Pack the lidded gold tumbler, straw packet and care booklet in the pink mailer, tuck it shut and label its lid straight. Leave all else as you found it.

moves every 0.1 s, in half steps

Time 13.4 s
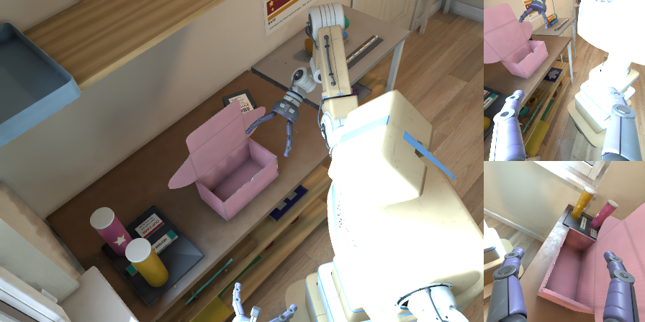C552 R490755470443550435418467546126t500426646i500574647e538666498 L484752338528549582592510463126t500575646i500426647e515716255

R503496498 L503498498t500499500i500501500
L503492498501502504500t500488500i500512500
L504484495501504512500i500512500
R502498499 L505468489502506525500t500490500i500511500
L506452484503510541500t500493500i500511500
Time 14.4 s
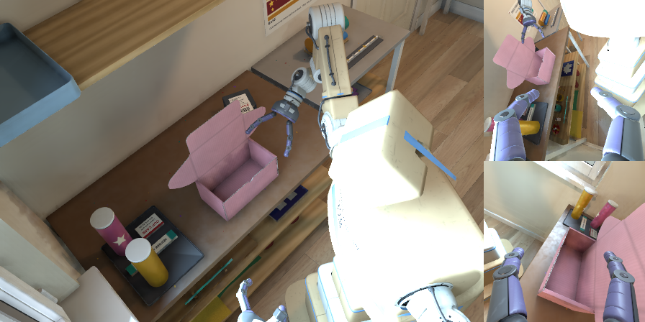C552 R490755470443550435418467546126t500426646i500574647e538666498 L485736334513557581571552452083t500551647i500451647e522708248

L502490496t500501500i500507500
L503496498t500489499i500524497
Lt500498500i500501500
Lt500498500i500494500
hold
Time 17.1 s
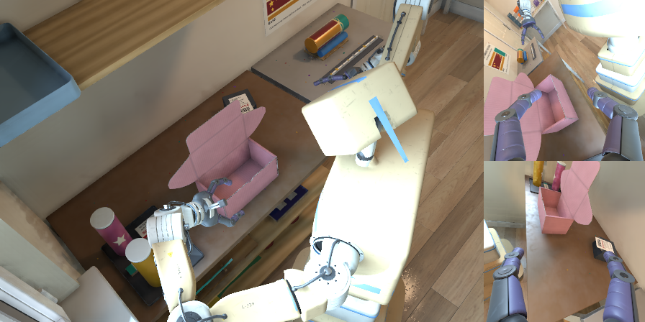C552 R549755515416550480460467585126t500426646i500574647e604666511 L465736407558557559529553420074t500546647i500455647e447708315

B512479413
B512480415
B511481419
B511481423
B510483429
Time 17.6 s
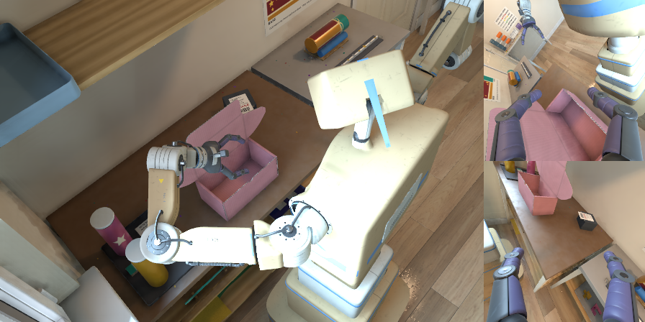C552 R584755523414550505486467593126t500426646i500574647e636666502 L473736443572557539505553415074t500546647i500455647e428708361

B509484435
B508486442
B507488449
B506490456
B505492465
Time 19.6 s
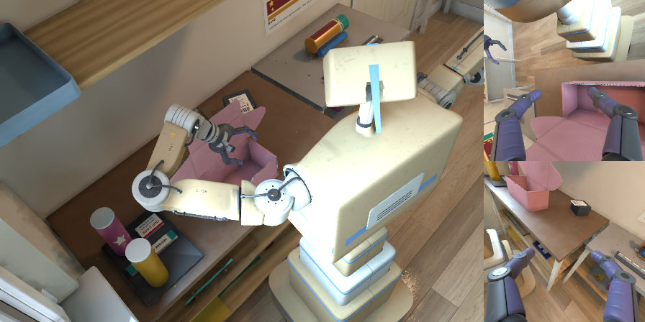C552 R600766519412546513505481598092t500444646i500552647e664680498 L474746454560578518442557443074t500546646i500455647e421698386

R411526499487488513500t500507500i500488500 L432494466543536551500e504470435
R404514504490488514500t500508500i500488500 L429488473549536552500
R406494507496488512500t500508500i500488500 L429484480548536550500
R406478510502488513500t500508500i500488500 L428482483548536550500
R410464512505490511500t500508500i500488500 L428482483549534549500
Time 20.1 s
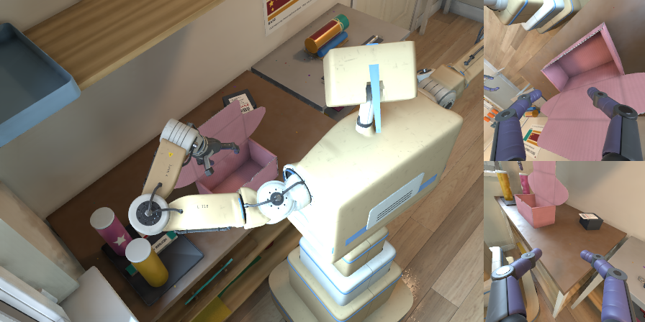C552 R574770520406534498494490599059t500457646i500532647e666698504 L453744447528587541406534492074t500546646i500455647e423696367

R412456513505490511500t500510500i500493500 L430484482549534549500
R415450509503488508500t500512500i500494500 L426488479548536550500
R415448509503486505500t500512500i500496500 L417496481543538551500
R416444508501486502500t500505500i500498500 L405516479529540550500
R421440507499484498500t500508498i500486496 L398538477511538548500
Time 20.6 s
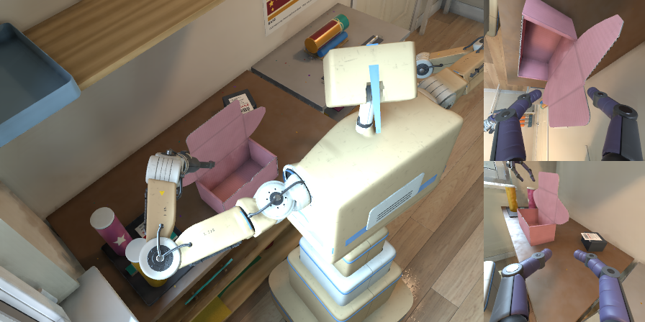C552 R551758523405527488484487598034t500472646i500523647e665715507 L432743444512574566405488530074t500546646i500455647e429707346

R422438506497484495500t500505500i500499500 L398560477488532539500
R424438505497482492500t500508498i500490497 L406576478469524533500
R425436502497482492500t500501501i500505502 L413586481454516528500
R422434502497482492500i500505501 L417592481446512524500e466472600
R425438502497482492500t500498501 L424592483444508520500e471464611
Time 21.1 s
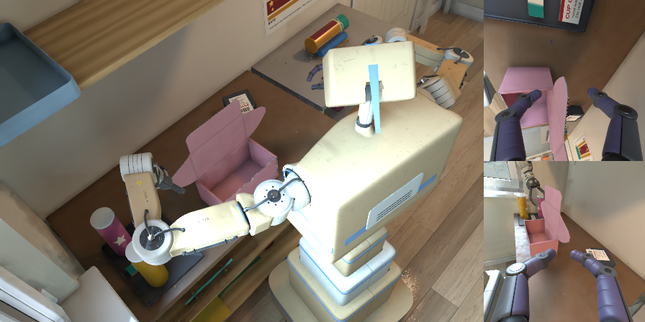C552 R530742524409531473469491595024t500478646i500519646e644733520 L407763438503591542420477555074t500546646i500455647e424705359

R426436501497482492500 L423592482443508523500e478462623
R426434501497484492500 L420594481442508524500e487468636
R429438502498486494500 L423590482445508525500
R438446501498486494500 L426584482446508524500
R452458501499488496500 L438574486454508521500
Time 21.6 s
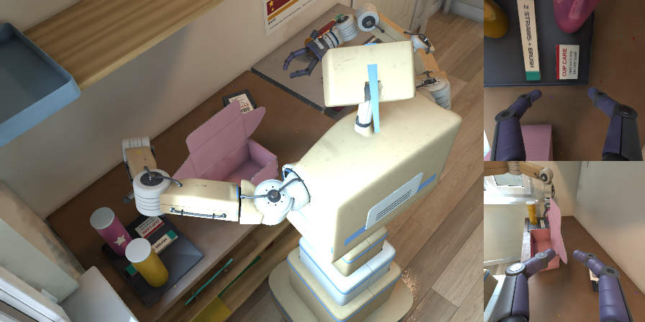C552 R512727525416535459455496589028t500477646i500522646e617724532 L386788432487599496427493568074t500546646i500455647e421701391

R468468499 L457552490467506515500
R482480498500496500500 L475530495479504512500
R493488497500498500500 L490512499
hold
hold
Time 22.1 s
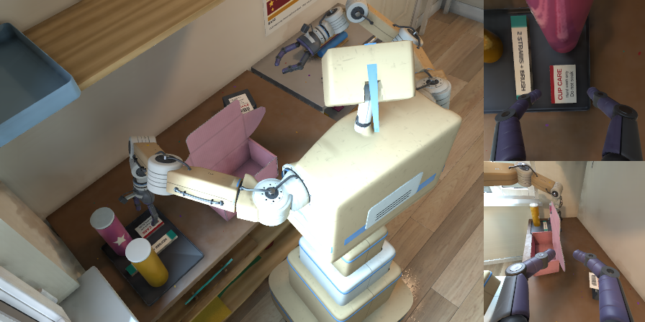C552 R506723525418536455451496587028t500477646i500522646e609719533 L379796430480596480430500571074t500546646i500455647e424707406

hold
hold
L504496499
R506496498 L507496500
L507496500
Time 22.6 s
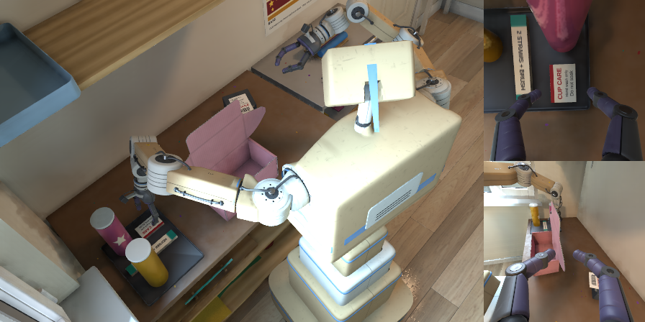C552 R507723525418536456451496587028t500477646i500522646e609719533 L379796431479596480430500571074t500546646i500455647e424707406

hold
hold
L502506496
L501518494
L500536493
L499548491
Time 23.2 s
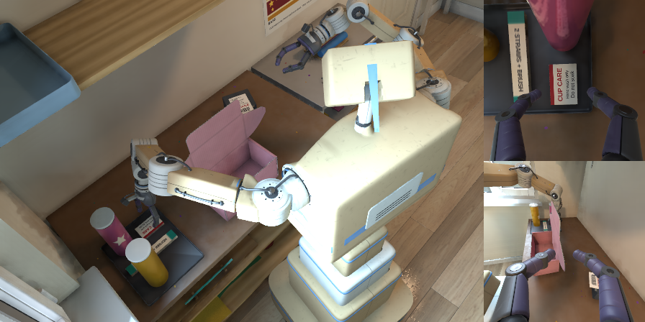C552 R507723525418536456451496587028t500477646i500522646e609719533 L379800430479596480430500571074t500546646i500455647e424709407

L499550491
L497542492i500501500
R503496498 L498530494t500495500i500509500
L501520494t500497499i500502500
L502510496t500492499i500512499
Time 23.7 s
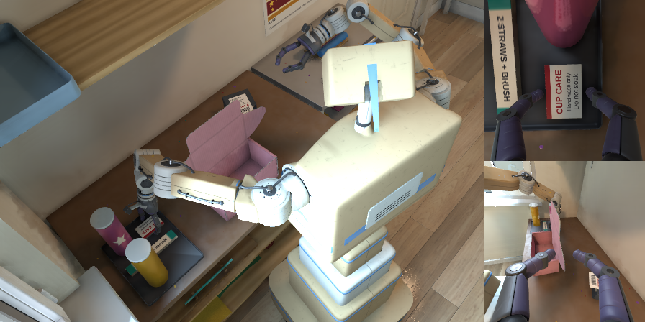C552 R507723525418536456451496587028t500477646i500522646e609719533 L378810429479596480430500571068t500543646i500458646e425716409

Lt500501500i500499501
Li500498501
hold
hold
L502502499t500503500i500497501
L503496498500500500500t500496500i500505501
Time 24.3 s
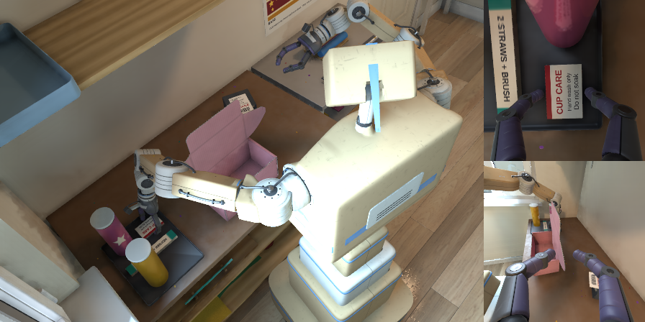C552 R507723525418536456451496587028t500477646i500522646e609719533 L378810429479596480430500571068t500542646i500458646e426717409

hold
hold
Lt500495500i500505500
Lt500495500i500505500
Lt500495500i500505500
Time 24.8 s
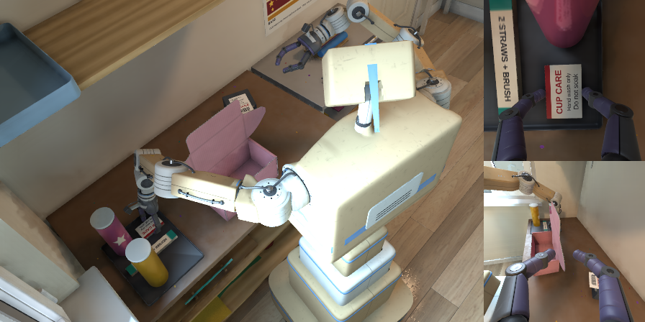C552 R507723525418536456451496587028t500477646i500522646e609719533 L378810428480596479430500571057t500536646i500462647e425716409

Lt500498500i500504500
Li500505500
Lt500498499
L502494499
L502490499
L502484496
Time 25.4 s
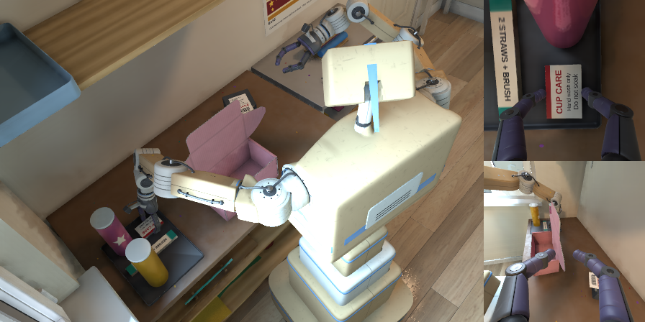C552 R507723525418536456451496587028t500477646i500522646e609719533 L378809429479596479430500571056t500536646i500463647e425716409

L502478496
L503470498
L503464498
L505464497
L511464495
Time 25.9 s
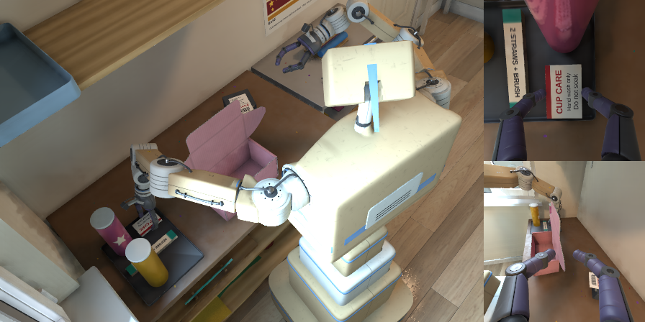C552 R507723525418536456451496587028t500477646i500522646e609719533 L378802428479596480430500571056t500536646i500463647e424711407

L529462490506498498500
L550458481512498497500
L579460471517496493500
L602464466522494493500
L614466470523494492500
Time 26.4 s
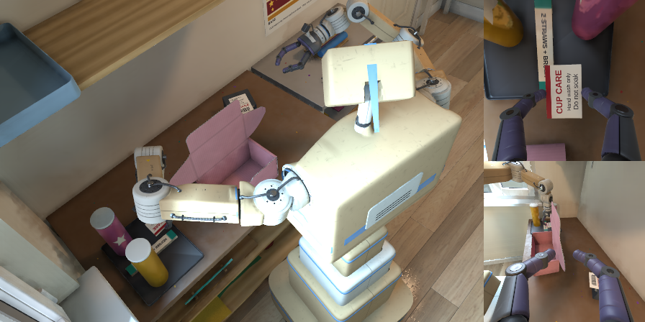C552 R507723525418536455451496587028t500477646i500522646e610719533 L395793423482598493428492569056t500536646i500463647e420704384

L614462480522494490500e505488413
L618458496520492487500e507482442
L619454512518492483500e506484469
L610452528513492484500e504474502
L604448541511492483500e501464523
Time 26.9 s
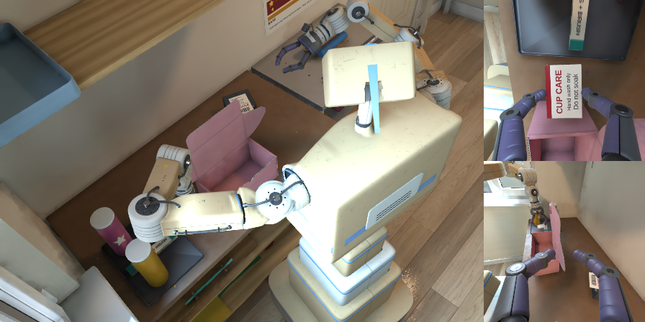C552 R507723525418536455451496587028t500477646i500522646e609719533 L424782426492599508423489562056t500536646i500463647e421700370

L603448554506494484500e503448551
L600452563503496486500e508442577
L595460574496500493500e517440616
L590468584487502499500e534440648
L585480595477508508500e564438683
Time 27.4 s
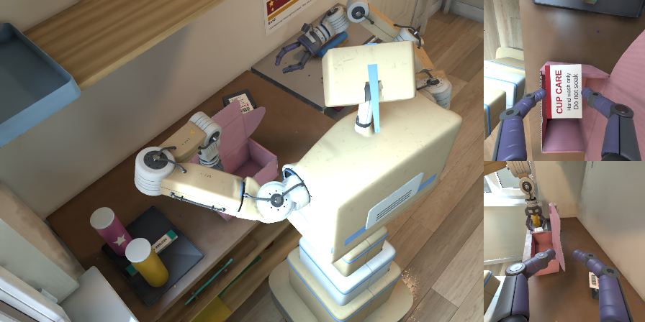C552 R507723525418536456451496587028t500477646i500522646e609719533 L447773444496600504421495562056t500536646i500463647e425685393

L576490600469512516500e599448696
L566500595467514519500e625464684
L553504583472514519500e631486650
L536504558479512516500
L522502536488508511500
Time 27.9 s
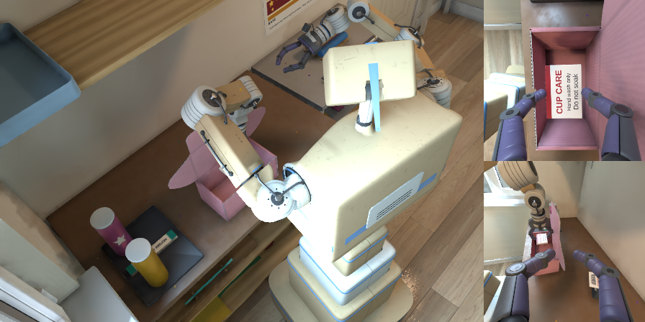C552 R507723526418536455451496587028t500477646i500522646e609719533 L460773465480596480429500570056t500536646i500463647e453678434

L509500513495504503500
hold
hold
hold
hold
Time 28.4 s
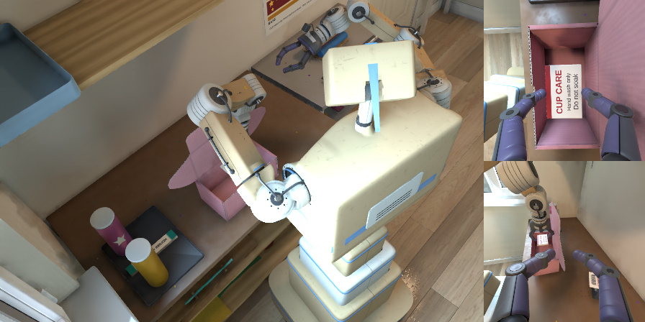C552 R507723525418536456451496587028t500477646i500522646e609719533 L461773466479596479430500571056t500536646i500463647e457679437

hold
L498498497
L497498495
hold
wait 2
L501510497
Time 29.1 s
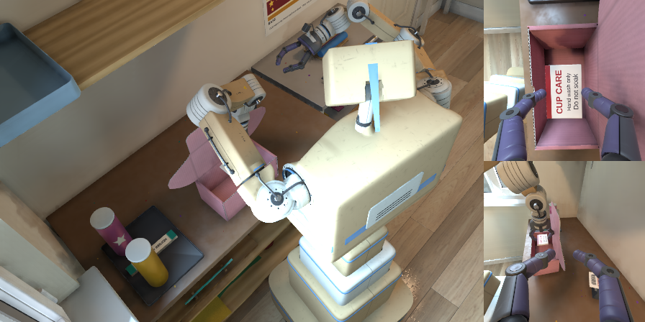C552 R507723525418536456451496587028t500477646i500522646e609719533 L460773466479596479430500571056t500536646i500463647e457679437

L499524498
L499548498
L497566499
L499578498
L499578498
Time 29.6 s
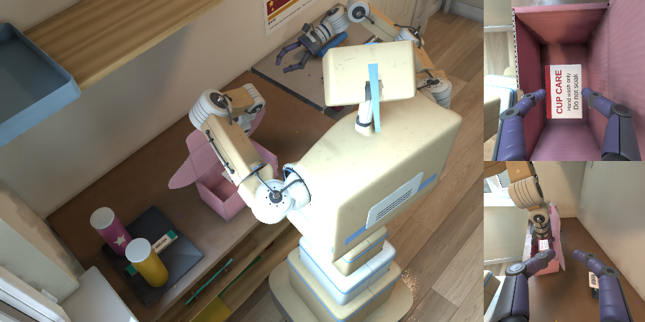C552 R507723525418536456451496587028t500477646i500522646e609719533 L460787466480596479430501571056t500536646i500463647e456688441

L501578497
L501576497
L501568497
L499556496e498554508
L499540496e498542504
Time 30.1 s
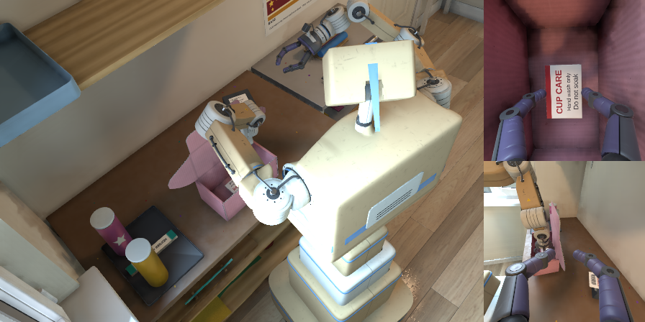C552 R507723525418536456451496587028t500477646i500522646e610719533 L460806466480596479430501571056t500536646i500463647e456703445

L499528496t500498500
L501514497t500499500i500501500
Lt500501500i500499500
Lt500503500i500497500
Lt500505500i500496500
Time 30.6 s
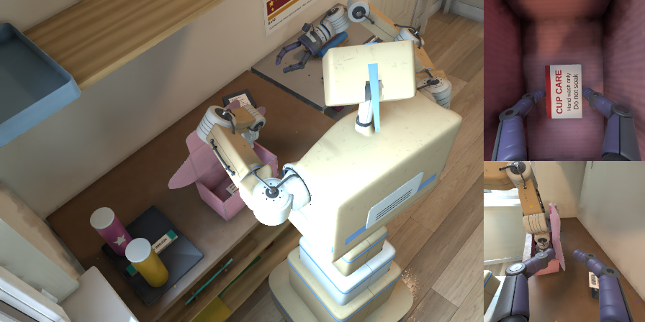C552 R507723525418536456451496587028t500477646i500522646e609719533 L460810466479596479430500571059t500537646i500461647e456706445

hold
Lt500503500
hold
hold
Lt500501500
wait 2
L501486497
L501470497
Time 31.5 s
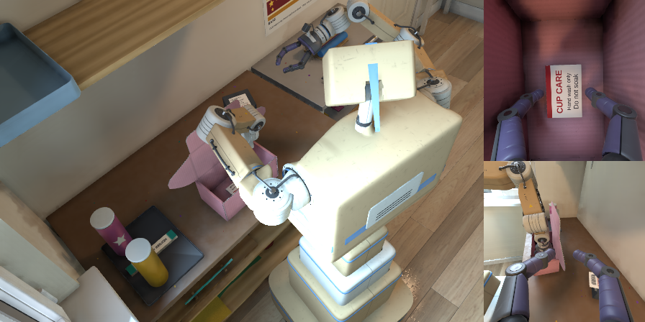C552 R507723525418536456451496587028t500477646i500522646e609719533 L460809466479596479430500571067t500542646i500458647e456706445

L501448497
L499428496
L499416496
L497408495
L492406488e500430478
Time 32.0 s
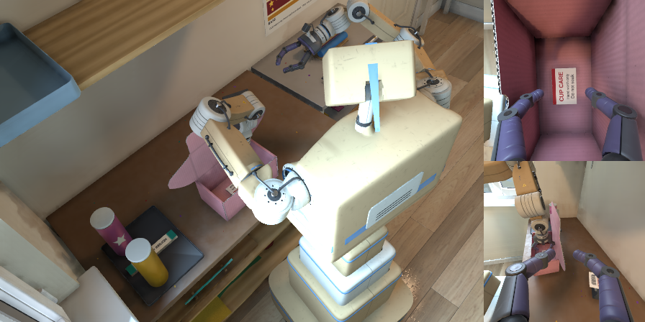C552 R507723525418536455451496587028t500477646i500522646e609719533 L460792466479596480430500571067t500542646i500458647e454693441

L486406476t500495500i500505499e499422469
L485422455501500502500e483430456
L486446435504502502500t500495500i500505500e465454447
L488470410508504502500t500495500i500505500e447466432
L486490392510504501500i500506500e439480423
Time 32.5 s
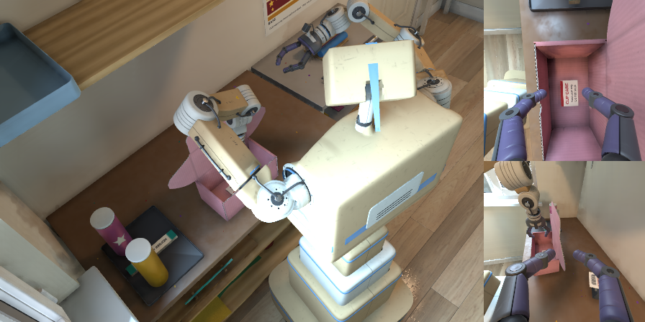C552 R507723525418536455451496587028t500477646i500522646e609719533 L457775454478596484431496572055t500536646i500464646e447677428

L473502383510502501500t500487498i500520496e435492413
L455510388509500499500t500496499i500506499e431506404
L431518404505500497500t500503501i500496501e430522395
L413524423499498496500e436534393
L401528431497496495500e446544390
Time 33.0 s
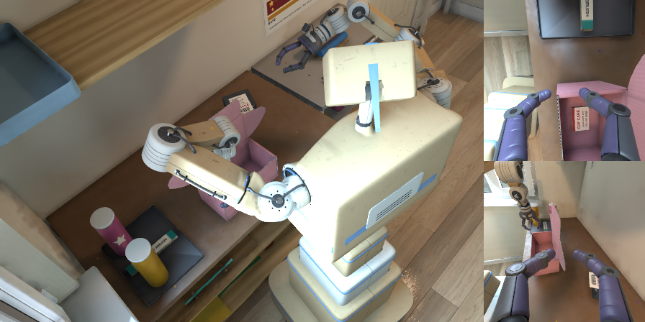C552 R507723525418536456451496587028t500477646i500522646e609719533 L443778429479597491432492573047t500533646i500469646e430680402

L400526439498494497500t500501500e460544397
L394526441498496497500e470542397
L393526444499498496500
L391526448e487550422
L390526451499498498500e491550443
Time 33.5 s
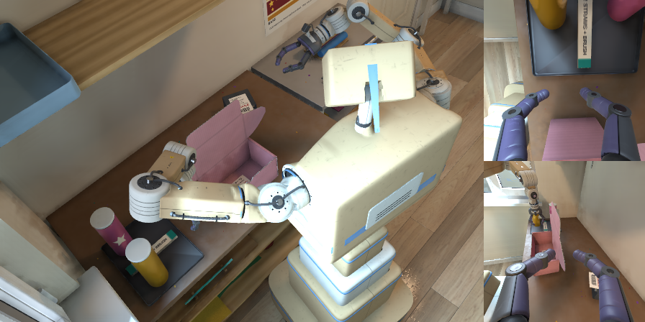C552 R507723525418536456451496587028t500477646i500522646e609719533 L416786415485598490429497571050t500534646i500467647e423691376

L390526453499500498500e494544463
L390524458499502498500e494544477
L399520464501502497500e495534496
L412518469e495522511
L437510482501502502500e496510519
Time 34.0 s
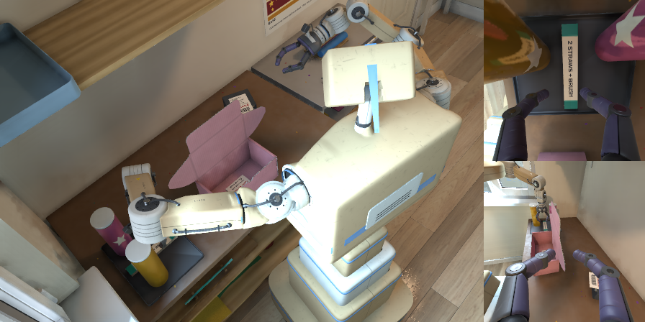C552 R507723525418536456451496587028t500477646i500522646e609719533 L390793404490599489429500571050t500534646i500467647e421701370

L462504489e497506517
L483498497499502503500e498504511
L496496501e498502508
Le499502506
hold
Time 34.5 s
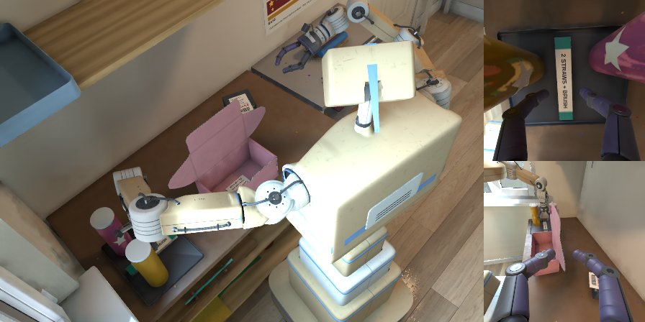C552 R507723525418536456451496587028t500477646i500522646e609719533 L385794403489599489430500572050t500534646i500467647e421702371

hold
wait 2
L504496499
L506496501
hold
hold
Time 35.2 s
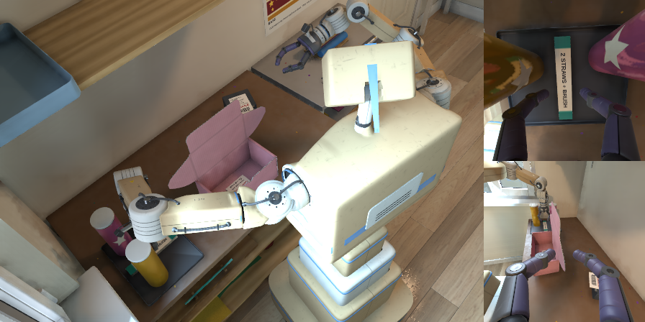C552 R507723525418536456451496587028t500477646i500522646e609719533 L385794403488599489430500572050t500534646i500467647e421702371

L503496501
hold
L504500499
L503508498
L502522496
L501540497e495528511
L501552497e494538513
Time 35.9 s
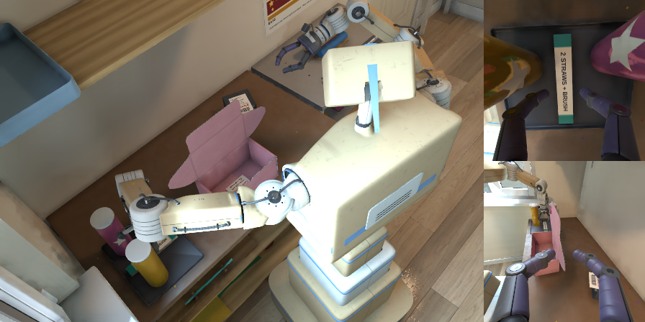C552 R507723525418536456451496587028t500477646i500522646e609719533 L385799403489599489430500572050t500534646i500467647e421705372

L501550497e497536514
L501540497t500495500i500505500
L502528499
L502518499t500495500i500505500
L502506499t500495500i500505500
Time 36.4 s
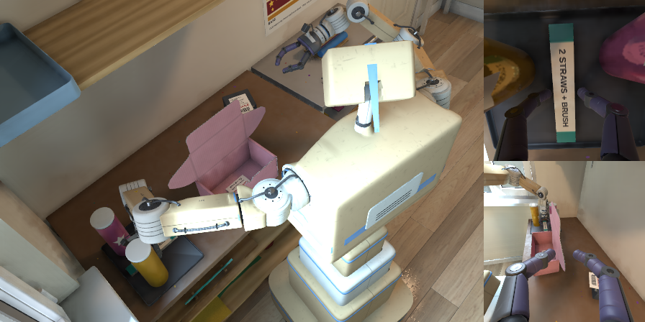C552 R507723525418536456451496587028t500477646i500522646e609719533 L384809403489599489430500572040t500529646i500472647e420711374

L503500498t500495500i500505500
Lt500495500i500505500
Lt500495500i500505500
Lt500497499i500504499
Lt500492497i500512496
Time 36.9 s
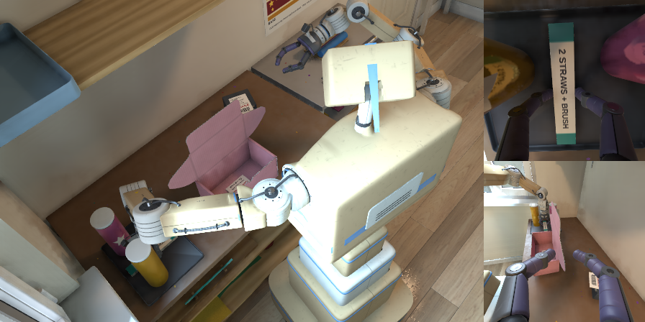C552 R507723525418536456451496587028t500477646i500522646e609719533 L384810402489599489430500572032t500524647i500476647e420711374

L503492501t500487495i500520493
L503478501t500486495i500521492
L505462504t500486495i500522492
L511444512501500497500
L523434531502500496500
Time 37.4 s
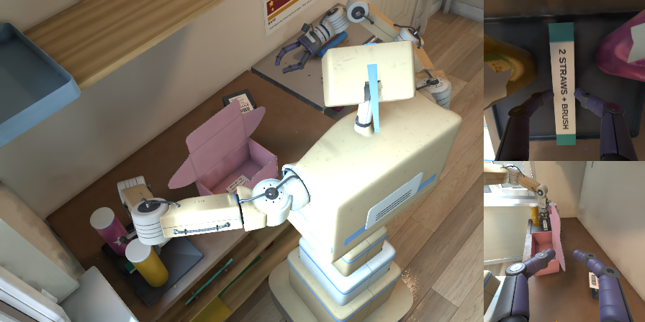C552 R507723525418536456451496587028t500477646i500522646e609719533 L385804404489599489430500572029t500523646i500477646e420708373

L542438556506500494500
L564438570513502494500
L584432564528506498500
L594426548538510503500
L599424537544512504500
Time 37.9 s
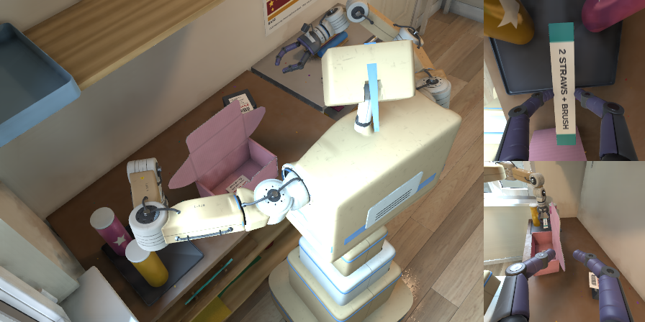C552 R507723525418536455451496587028t500477646i500522646e609719533 L401787419490599508433487573029t500523646i500477646e422705364

L601426536541512504500
L605432543530510502500
L611440551513510498500
L615452561492508496500e479430598
L613466569477506494500e485386651
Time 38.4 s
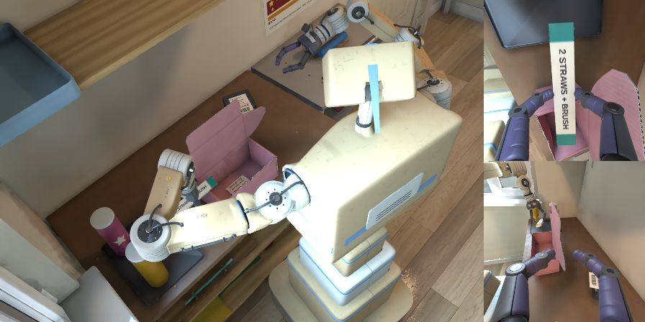C552 R507723525418536456451496587028t500477646i500522646e609719533 L428771431489596527440472575029t500523646i500477646e423700362

L606476576468500495500e512374691
L601490584466494496500e544394706
L592506595470488498500e567432705
L583514599475486502500
L575518594479486502500
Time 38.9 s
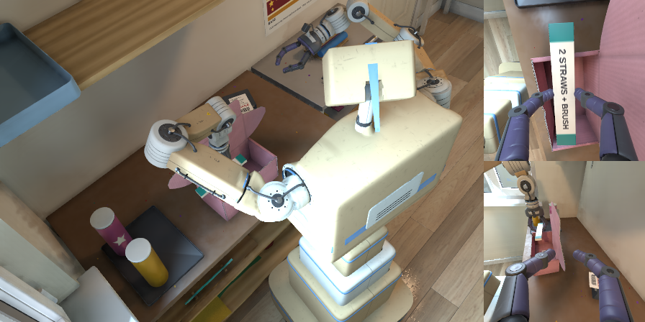C552 R507723525418536456451496587028t500477646i500522646e609719533 L451770453489599499435493576029t500523646i500477646e435678411

L561516577484488501500
L543510553488490501500
L524504529e542502544
L509502511500498500500e521496517
hold
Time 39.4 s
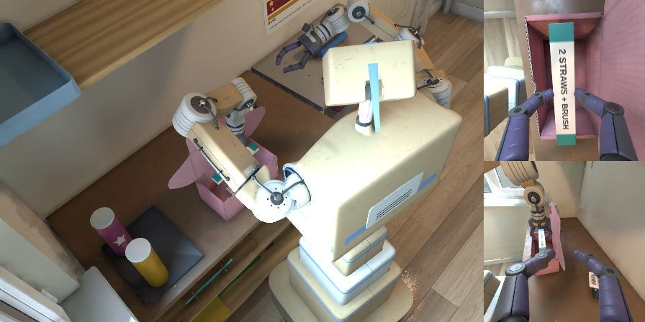C552 R507723525418536456451496587028t500477646i500522646e609719533 L461773466489599489430500571029t500523646i500477646e448679430

hold
hold
hold
L499498496
L497498492
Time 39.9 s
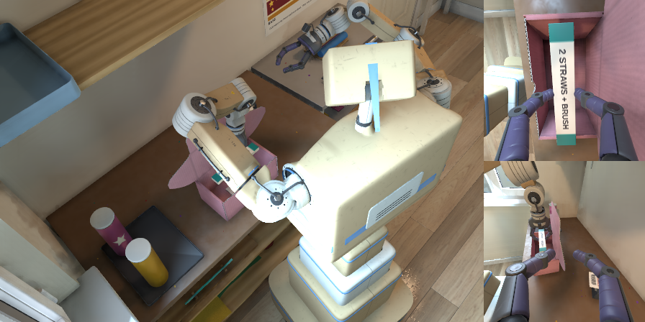C552 R507723525418536456451496587028t500477646i500522646e609719533 L461774465489599489430500571029t500523646i500477646e447679430

hold
hold
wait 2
L501498502 B500500502
L506498508500502500500 B500501505
L509498513500504500500 B500501510
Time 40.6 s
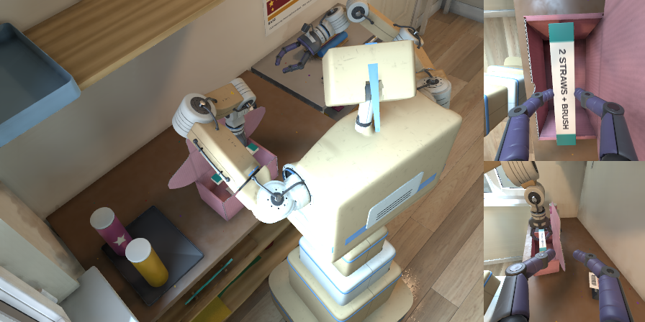C552 R507723525418536455451496587028t500477646i500522646e609719533 L461774465489599489430500571029t500523646i500477646e448679429

L512498518500506500500 B500501514
L514498522500508500500 B499502517
L519498526500510500500 B499503519
L521498527500508500500 B499503521
L520498530502508499500 B499502523
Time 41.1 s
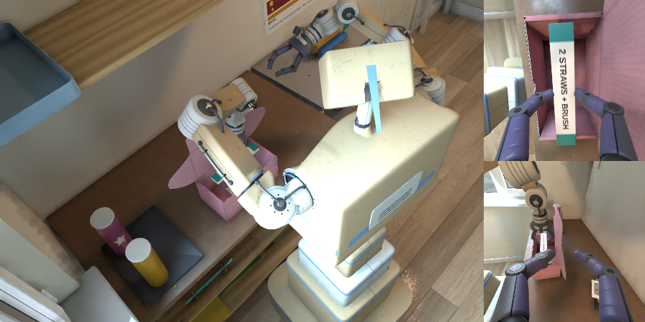C552 R499723521421536450445496584028t500477646i500522646e601719535 L461774465489599489430500572029t500523646i500477646e452680428

L518498531502510499500 B499502523
L520496530502510499500 B500502522
L518496527501508502500 B500503521
L516498523501506502500 B499502519
L514498517500506500500 B499502516
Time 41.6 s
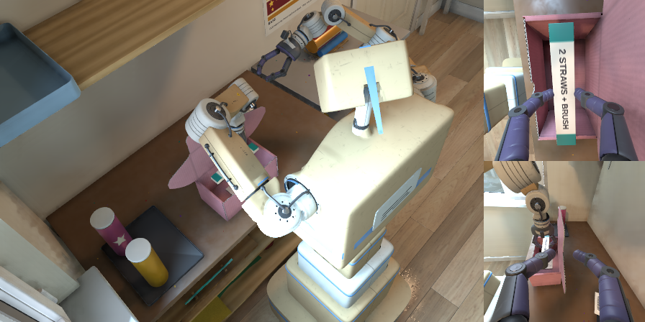C552 R490723516425536444439496579028t500477646i500522646e591719538 L461774466489599489430500571029t500523646i500477646e457681425

L512498514502506499500 B500501513
L507498510 B500501509
hold
hold
hold
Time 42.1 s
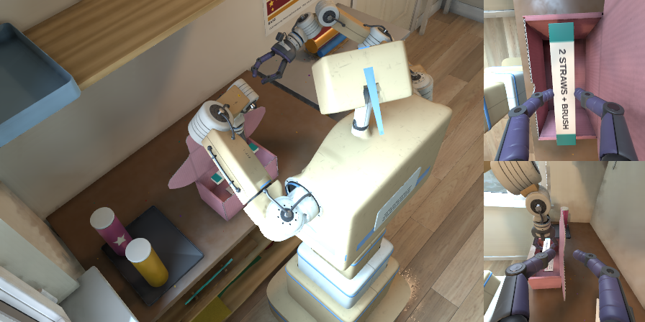C552 R488723513427536442437496578028t500477646i500522646e587719538 L461774465489599489430500571029t500523646i500477646e458682424

hold
L499508496
L499522496
L499544496
L499562498
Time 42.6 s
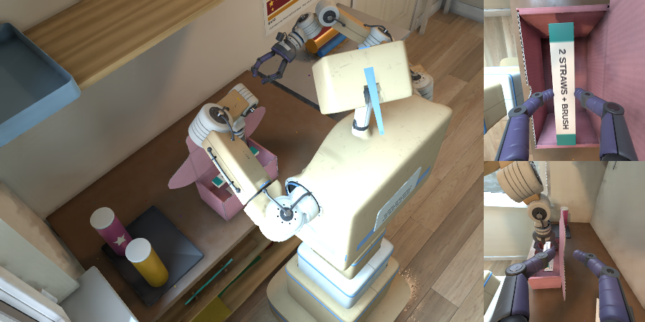C552 R488723513427536442437496578028t500477646i500522646e587719538 L461780465489599489430500571029t500523646i500477646e457685425

L499572496
L501574497
L501574497
L501572497
L499564496
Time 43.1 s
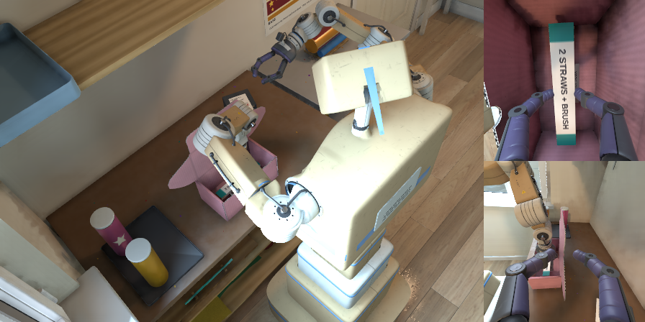C552 R488723514427536442437496578028t500477646i500522646e587719538 L460800465489599489430500571029t500523646i500477646e457698429

L501550497
L501536497
L501524497t500490497i500516495e499532503
L501512497t500496499i500506499
L499504496500500500500t500501500i500499500
